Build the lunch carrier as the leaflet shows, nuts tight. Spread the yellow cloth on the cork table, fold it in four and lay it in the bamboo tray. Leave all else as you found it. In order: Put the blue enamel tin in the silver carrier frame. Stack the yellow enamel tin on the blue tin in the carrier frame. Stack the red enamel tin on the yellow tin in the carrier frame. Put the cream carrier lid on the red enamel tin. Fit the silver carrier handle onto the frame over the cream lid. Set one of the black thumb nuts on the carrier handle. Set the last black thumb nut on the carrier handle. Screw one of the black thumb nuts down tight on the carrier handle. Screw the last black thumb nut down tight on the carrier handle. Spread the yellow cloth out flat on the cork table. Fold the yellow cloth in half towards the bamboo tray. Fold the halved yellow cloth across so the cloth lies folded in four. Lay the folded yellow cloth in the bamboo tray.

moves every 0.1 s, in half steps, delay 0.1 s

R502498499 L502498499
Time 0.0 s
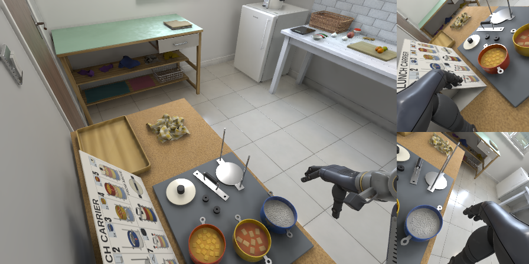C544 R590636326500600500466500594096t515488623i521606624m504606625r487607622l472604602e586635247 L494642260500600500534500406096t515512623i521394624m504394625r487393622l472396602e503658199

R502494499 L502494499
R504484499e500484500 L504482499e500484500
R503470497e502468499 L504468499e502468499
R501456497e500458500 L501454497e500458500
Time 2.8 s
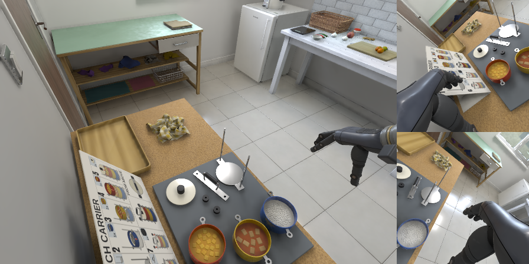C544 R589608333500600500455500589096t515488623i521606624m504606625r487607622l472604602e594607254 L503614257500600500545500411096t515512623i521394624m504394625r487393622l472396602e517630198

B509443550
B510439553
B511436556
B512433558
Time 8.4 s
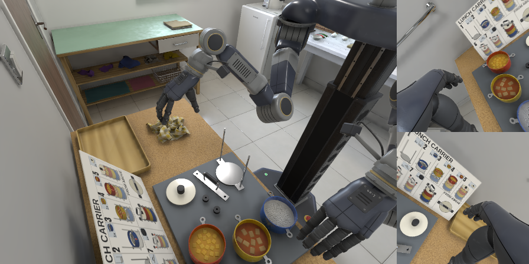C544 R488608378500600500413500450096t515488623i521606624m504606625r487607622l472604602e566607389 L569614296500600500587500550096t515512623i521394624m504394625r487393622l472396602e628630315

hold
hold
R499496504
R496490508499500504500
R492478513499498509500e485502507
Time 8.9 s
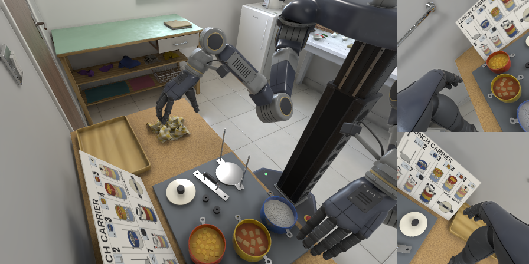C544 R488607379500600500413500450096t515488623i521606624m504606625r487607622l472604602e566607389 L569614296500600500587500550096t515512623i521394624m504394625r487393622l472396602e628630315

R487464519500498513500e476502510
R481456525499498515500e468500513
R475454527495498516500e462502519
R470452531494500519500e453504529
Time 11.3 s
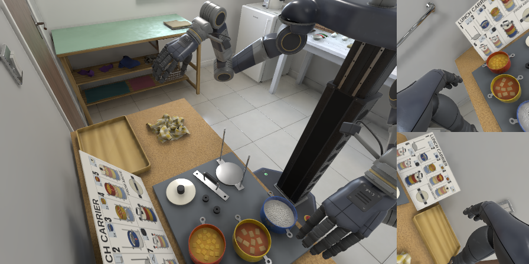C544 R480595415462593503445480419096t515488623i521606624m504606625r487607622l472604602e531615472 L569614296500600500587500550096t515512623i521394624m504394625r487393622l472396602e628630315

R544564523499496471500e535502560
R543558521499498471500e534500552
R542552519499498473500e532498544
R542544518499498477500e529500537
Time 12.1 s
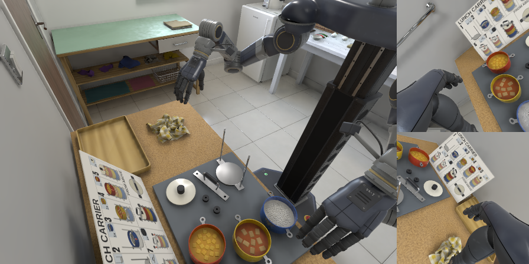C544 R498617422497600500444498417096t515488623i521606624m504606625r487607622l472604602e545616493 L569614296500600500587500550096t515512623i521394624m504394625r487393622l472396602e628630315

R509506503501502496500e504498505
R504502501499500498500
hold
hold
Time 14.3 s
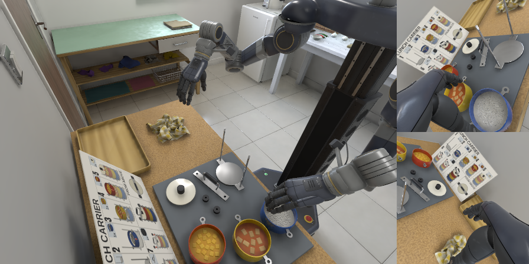C544 R500618423500600500443500418096t515488623i521606624m504606625r487607622l472604602e547615494 L569645325497600501599503489096t515512623i521394624m504394625r487393622l472396602e642645354

L503556516500506500500
L504544505
L502524499
hold
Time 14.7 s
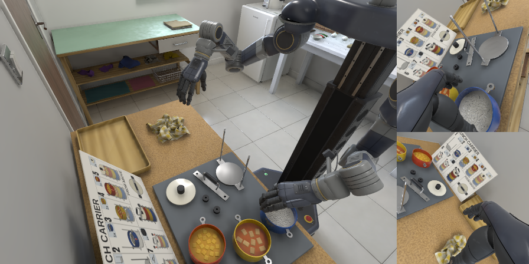C544 R500618423500600500443500418096t515488623i521606624m504606625r487607622l472604602e547615494 L569657329497600501598503482096t515512623i521394624m504394625r487393622l472396602e644645366

hold
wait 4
L504498499
hold
hold
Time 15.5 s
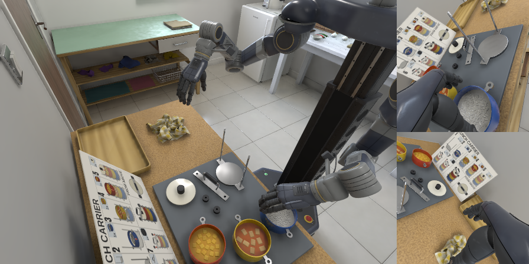C544 R500618423500600500443500418096t515488623i521606624m504606625r487607622l472604602e547615494 L570658329497600501598503482096t515512623i521394624m504394625r487393622l472396602e644645367

hold
Lt501511496i501491496m500488498r499489496l497494496
Lt501513495l497495496
Li501491496m500489498l497495497
Li501493497m500495499l498495497
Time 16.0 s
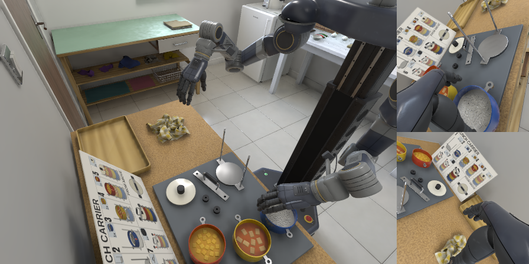C544 R500618423500600500443500418096t515488623i521606624m504606625r487607622l472604602e547615494 L570658329497600501598503482096t516520620i522389622m504383624r487384618l470393600e644645367

hold
Ll498495496
Ll499496497
hold
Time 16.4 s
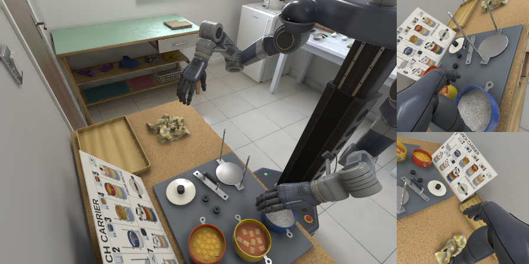C544 R500618423500600500443500418096t515488623i521606624m504606625r487607622l472604602e547615494 L570658329497600501598503482096t516524618i523383619m504380623r487382618l468387596e644645367

hold
L502514499
L502528499
L502534499
L502532499
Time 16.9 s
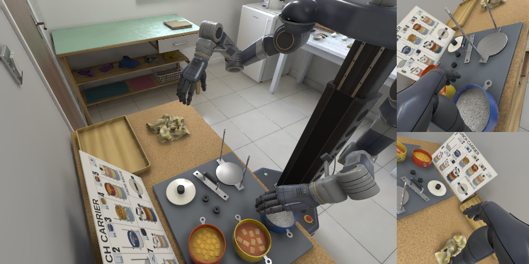C544 R500618423500600500443500418096t515488623i521606624m504606625r487607622l472604602e547615494 L570661329497600501598503482096t516524618i523383619m504380623r487382618l467385595e645645369

L502526499
L502520499
L502512499
hold
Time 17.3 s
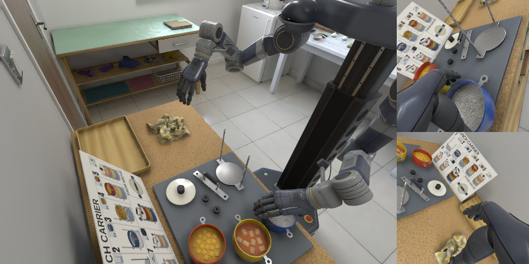C544 R500618423500600500443500418096t515488623i521606624m504606625r487607622l472604602e547615494 L570667329497600501598503482096t516524618i523383619m504380623r487382618l467385595e645644372

hold
hold
Lt502489505i499512505m500512503r501512504
Lt501481506i499514506m500515504r500515505
Lt499478506i499514505m500515503r500515505
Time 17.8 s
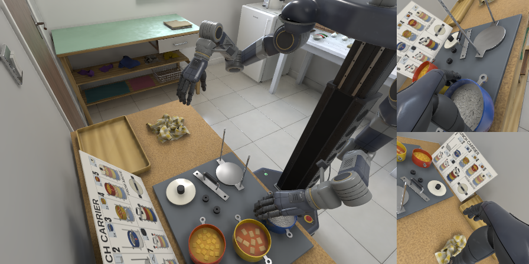C544 R500618423500600500443500418096t515488623i521606624m504606625r487607622l472604602e547615494 L570668329497600501598503482096t517521619i522389622m504386625r487388620l467385595e645644372

Lt496481505i499515504m500515502r500515503
Lt498487504m500515502r500512502
Lt506490503m500515501r501515502
Lt511488503i500509503m500515501r501515501
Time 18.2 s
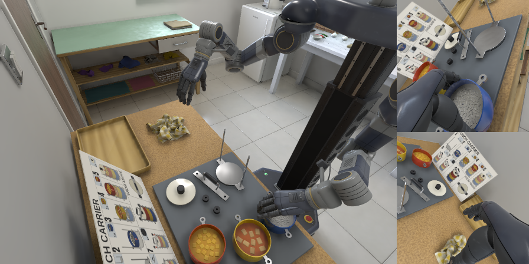C544 R500618423500600500443500418096t515488623i521606624m504606625r487607622l472604602e547615494 L569668329496600501598504482096t515515621i522395624m504397627r486400623l467385595e645644372

Lt507486504i500505502m500515501r501515501
Lt495486504m500515500r502515501
hold
hold
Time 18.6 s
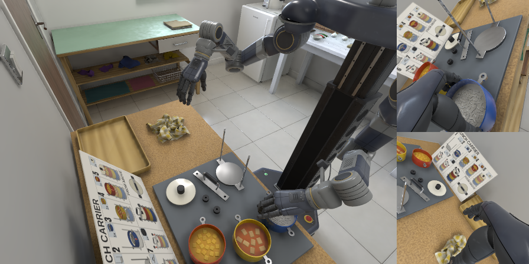C544 R500618423500600500443500418096t515488623i521606624m504606625r487607622l472604602e547615494 L569668329496600501598504482096t526518621i522395624m503401628r486406624l467385595e645644372

L504482499
L504458499
L499436503i500507502
L496422508i499508502
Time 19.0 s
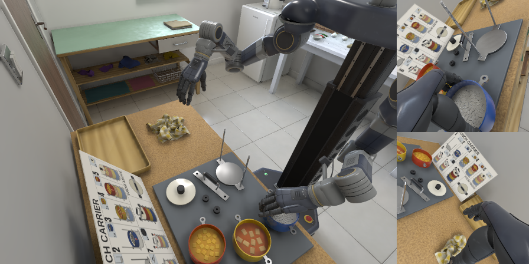C544 R500618423500600500443500418096t515488623i521606624m504606625r487607622l472604602e547616494 L570662329497600501598503482096t524518621i522397625m503401628r486405624l467385595e645645370

R503498501 L489412516500496500500t495484504i499509502
L481406525501492502500
L476404536501488502500e471496400
L472404541502486499500r502515500e455484384
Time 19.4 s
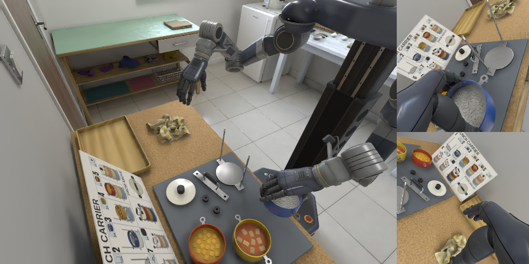C544 R500618423500600500443500418096t515488623i521606624m504606625r487607622l472604602e547615494 L566643333496600501599504486096t524518621i522398625m503401628r486405624l467385595e642645356

L468406542502486499500e433470381
L463408546503486501500e413456392
L458420556503486501500e398450416
L449434568503486501500e391448446
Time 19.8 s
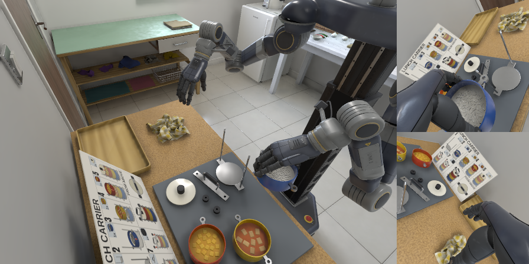C544 R500618423500600500443500418096t515488623i521606624m504606625r487607622l472604602e547615495 L558623343496600501600504497096t524518621i522398625m502401627r486405624l467385595e628639332

L441456577503484501500e396452480
L437476582503484501500e411462507
L436492585503486503500e425470523
L436502581503488503500
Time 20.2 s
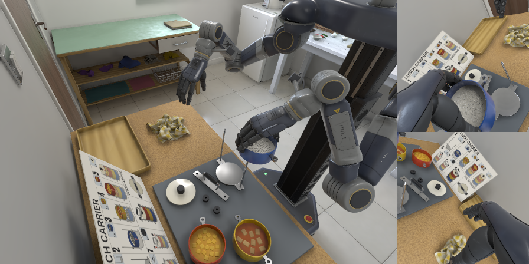C544 R500618423500600500443500418096t515488623i521606624m504606625r487607622l472604602e547615495 L544616360495600502600504508096t525518621i522398625m502401627r486405624l467385595e606629326

L452522563503490501500
L468540542501494502500
L486546522
L499538504
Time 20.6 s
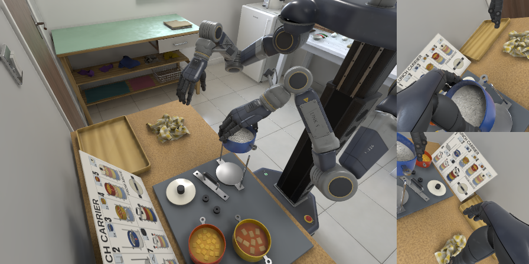C544 R500618423500600500443500418096t515488623i521606624m504606625r487607622l472604602e547616495 L534622373494600502599505514096t525518621i522398625m502401627r486405624l467385595e598627332

L503522497
hold
hold
hold
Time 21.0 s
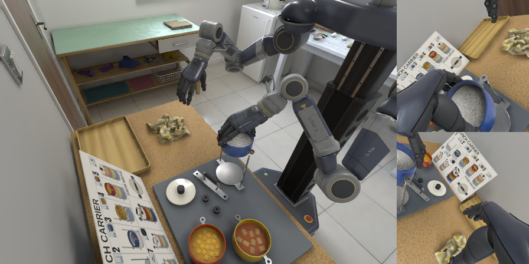C544 R500618423500600500443500418096t515488623i521606624m504606625r487607622l472604602e547616495 L534626373494600502599506514096t525518621i522398625m502401627r486405624l467385595e602630333

L504498499502502499500
L503504497503506501500
L503508495503510503500
L503508497505510503500
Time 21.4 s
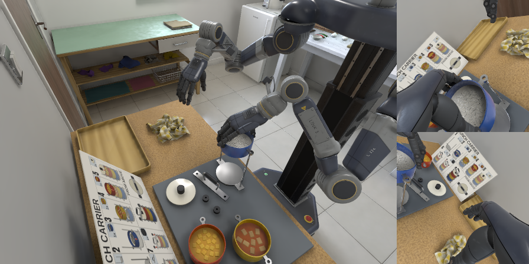C544 R500618423500600500443500418096t515488623i521606624m504606625r487607622l472604602e547616495 L534627372494600504599506511096t525518621i522398625m502401627r486405624l467385595e603631333

L503508497
L504508499
L504506499
L504502499
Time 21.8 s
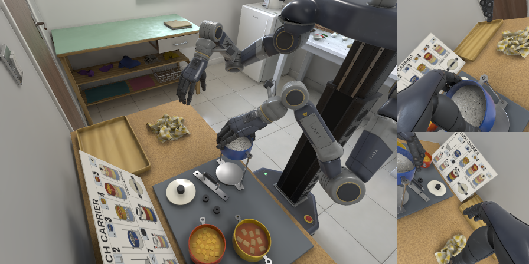C544 R500618423500600500443500418096t515488623i521606624m504606625r487607622l472604602e547616495 L534629372493600506600506508096t525518621i522398625m502401627r486405624l467385595e607633333

hold
L502498499
hold
L502502499
L504518501
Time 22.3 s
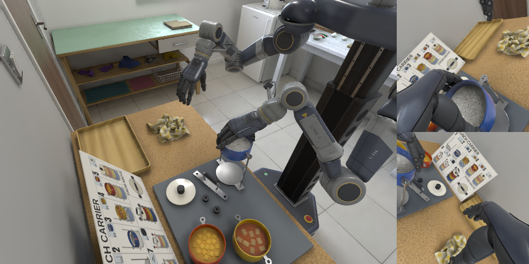C544 R500618423500600500443500418096t515488623i521606624m504606625r487607622l472604602e547616495 L534630372493600506599506508096t525518621i522398625m502401627r486405624l467385595e608633333

L504536501
L504548499
L502556499
L502564499e549522515
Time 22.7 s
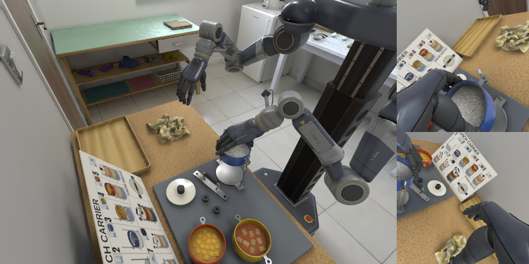C544 R500618423500600500443500418096t515488623i521606624m504606625r487607622l472604602e547616495 L534639372493600506599506508096t525518621i522398625m502401627r486405624l467385595e614637335

L504568499
L504564499
L503558501
L503550501
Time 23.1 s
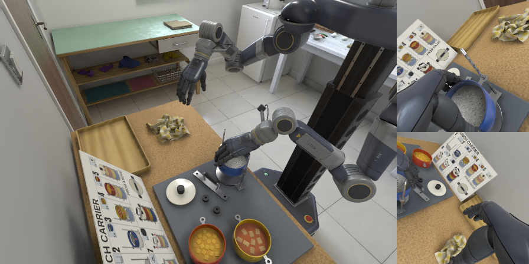C544 R500618423500600500443500418096t515488623i521606624m504606625r487607622l472604602e547616495 L534654372493600506600506508096t525518621i522398625m502401627r486405624l467385595e625642340

L504540499
L504528499
L502520499
L502516499
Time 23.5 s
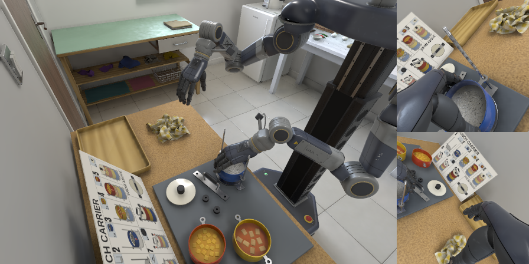C544 R500618423500600500443500418096t515488623i521606624m504606625r487607622l472604602e547616495 L534662372493600506600506508096t525518621i522398625m502401627r486405624l467385595e631644345

L504512499
hold
L502498499
hold
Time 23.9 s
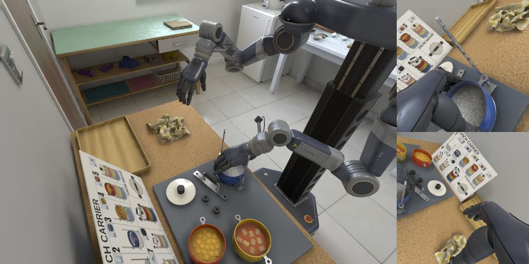C544 R500618423500600500443500418096t515488623i521606624m504606625r487607622l472604602e547616495 L534665372493600506600506508096t525518621i522398625m502401627r486405624l467385595e633644346

hold
Lt501506497i501488495m500490499r500494500
Lt501511495i502488495m500485497r499485497
Lt499514493i502486495m500485497r499485496
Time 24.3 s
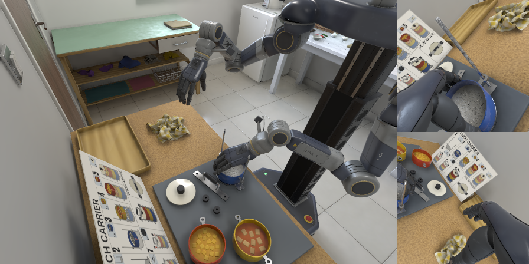C544 R500618423500600500443500418096t515488623i521606624m504606625r487607622l472604602e547616495 L534665372493600506599506508096t525519620i522393624m502397627r486403624l467385595e633644346

L504502499t498512493i501489495m500485496r499485495
L502502499t498505497i500495498m501491497r500488495
Lt498499501i499499500m501495499r501492497
Lt499496503m501500500
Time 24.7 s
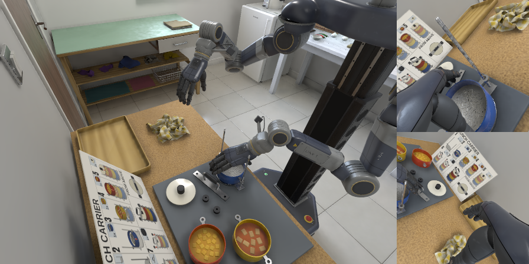C544 R500618423500600500443500418096t515488623i521606624m504606625r487607622l472604602e547616495 L534665372493600506599506508096t523531614i524380618m503380623r485384619l467385595e633644346

Lt499497502i499502501m501501500
Lr501500500
hold
Lt500502499
hold
L504494499
L504470499
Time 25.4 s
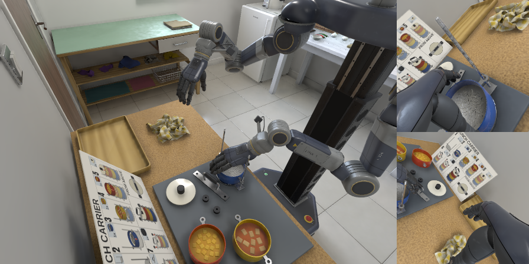C544 R500618423500600500443500418096t515488623i521606624m504606625r487607622l472604602e547616495 L534665372493600506600506508096t523525618i522383619m504380623r486382618l467385595e632644346

L502444499t499501499
L502422499
L502410499e437474456
L502400499
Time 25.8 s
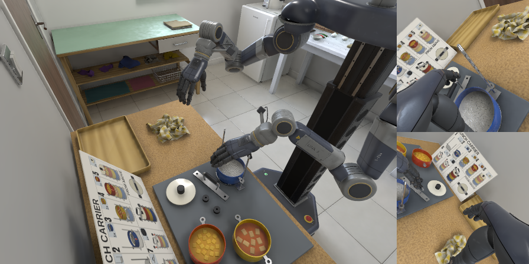C544 R500618423500600500443500418096t515488623i521606624m504606625r487607622l472604602e547616495 L534652372493600506599507508096t522526617i522383619m504380623r486382618l467385595e627642342

L503396497
L505402484500498500500
L508416461497494499500
L511460433497488499500
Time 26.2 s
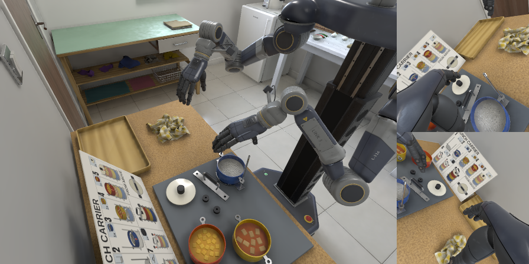C544 R500618423500600500443500418096t515488623i521606624m504606625r487607622l472604602e547616495 L534630370493600505599507509096t522526617i522383619m504380623r486382618l467385595e611635333

L514506409499482498500
L517532399499480496500
L517538399497480497500e558520495
L513540401497480499500
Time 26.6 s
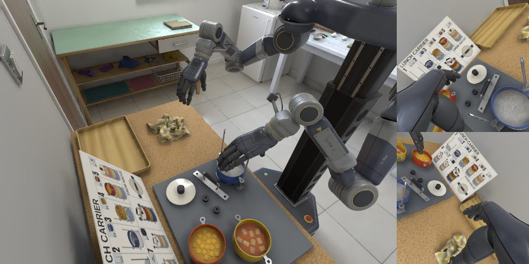C544 R500618423500600500443500418096t515488623i521606624m504606625r487607622l472604602e547616495 L537632350494600503597505522096t522526617i522383619m504380623r486382618l467385595e615635331

L513540401497480499500
L515538402497480499500
L515538402497480499500
L514540403497480499500
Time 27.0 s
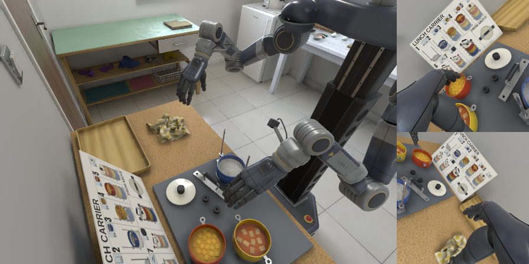C544 R500618423500600500443500418096t515488623i521606624m504606625r487607622l472604602e547616495 L540640329495600501593504536096t522526617i522383619m504380623r486382618l467385595e626639332

L512544405497480497500
L512550422497484499500
L511556444497490499500
L507554472
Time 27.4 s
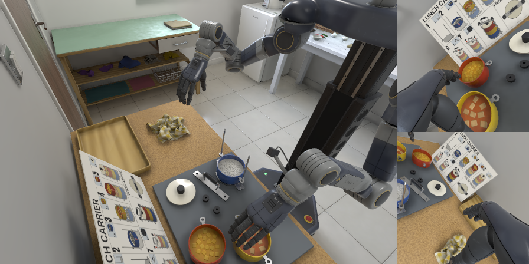C544 R500618423500600500443500418096t515488623i521606624m504606625r487607622l472604602e547616495 L542649311497600499588503547096t522526617i522383619m504380623r486382618l467385595e632641335

L504544492498498501500
L503524501
L501506502
hold
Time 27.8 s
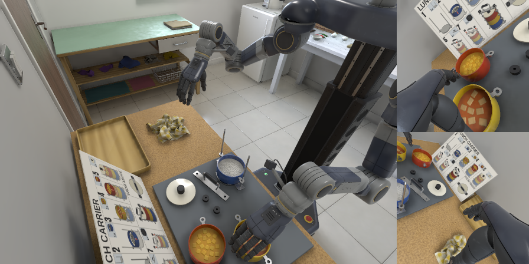C544 R500618423500600500443500418096t515488623i521606624m504606625r487607622l472604602e547616495 L543659308497600498587503549096t522526617i522383619m504380623r486382618l467385595e635643339

hold
L503514501
L503528501
L503532501
L502528499
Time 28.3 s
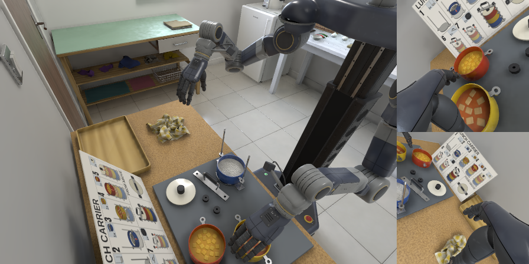C544 R500618423500600500443500418096t515488623i521606624m504606625r487607622l472604602e547616495 L543662308497600498587503549096t522526617i522383619m504380623r486382618l467385595e636643341

L502526499
L502520499
L502510499
hold
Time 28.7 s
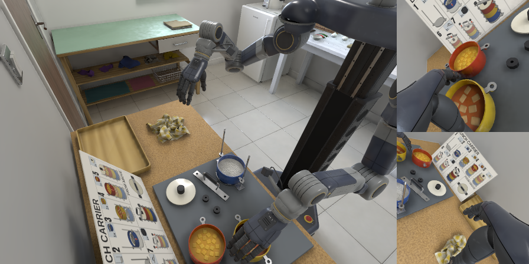C544 R500618423500600500443500418096t515488623i521606624m504606625r487607622l472604602e547616495 L543668308497600498587503549096t522526617i522383619m504380623r486382618l467385595e637644344

hold
hold
Lt497497501i499513505m500513503r501511504
Lt496488506i499514506m500515504r500515505
Lt495484506i499514506m500515504r500515505
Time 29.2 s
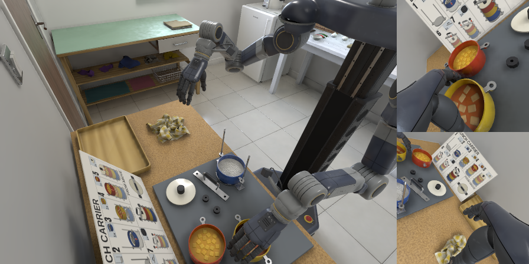C544 R500618423500600500443500418096t515488623i521606624m504606625r487607622l472604602e547616495 L543668308497600498587503549096t521524618i522389622m504387625r487387620l467385595e637644344

Lt496482505i500513503m500515502r500515503
Lt495475504m500515501r500512502
Lt494471504m500515501r500509501
Lt494467504m500515500r501509500
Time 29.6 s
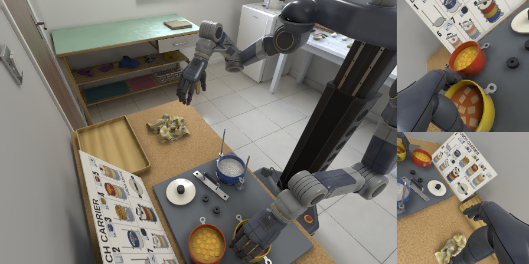C544 R500618423500600500443500418096t515488623i521606624m504606625r487607622l472604602e547616495 L542668308497600498587504549096t516517620i522394624m504400627r487403624l467385595e637644344

Li499509503r501511500
Lt497468504
Lt498474504m500516500
hold
L502502499
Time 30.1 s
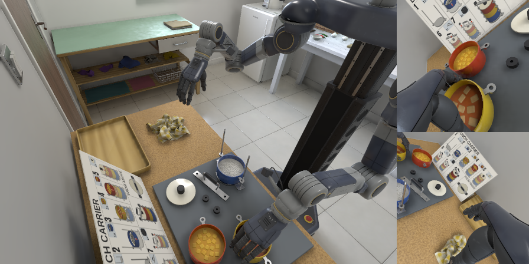C544 R500618423500600500443500418096t515488623i521606624m504606625r487607622l472604602e547616495 L543668308496600498587504549096t514515621i522393624m504399627r486403623l467385595e637644344

L502498499e501498489
L502482499
L502460499
L501440504
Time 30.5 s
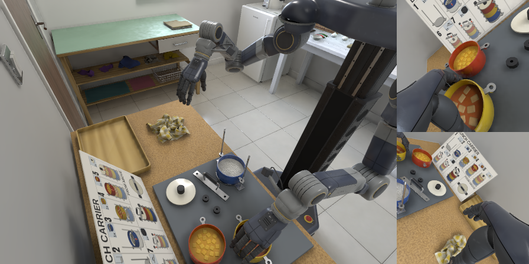C544 R500618423500600500443500418096t515488623i521606624m504606625r487607622l472604602e547616495 L543667308497600498587503549096t515514621i522393624m503399627r486403623l467385595e637644343

L501426510
L499418523
L496414537
L494414551501502502500
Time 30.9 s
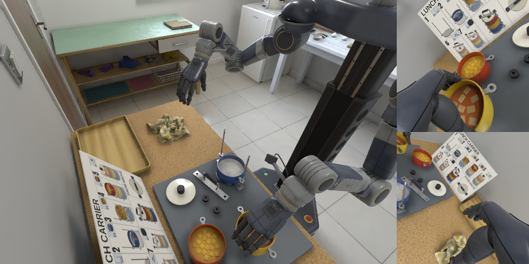C544 R500618423500600500443500418096t515488623i521606624m504606625r487607622l472604602e547615495 L543654309497600498587504549096t515514622i522393624m503398627r485402623l467385595e633642336

L495416559e454476458
L496418563e445470457
L495418565e435464463
L494420570503500501500e427460472
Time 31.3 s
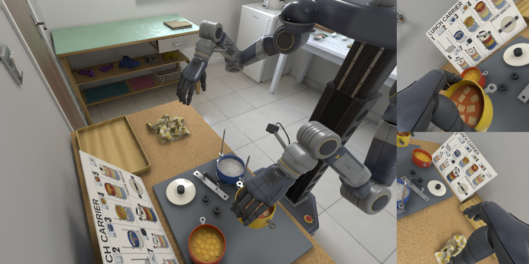C544 R500618423500600500443500418096t515488623i521606624m504606625r487607622l472604602e547616495 L541637321496600498588504548096t516513622i522393624m503397627r485401623l467385595e623637328

L493426574e422458482
L491440581503502501500e423462496
L488454590e426466512
L489472599e435464507
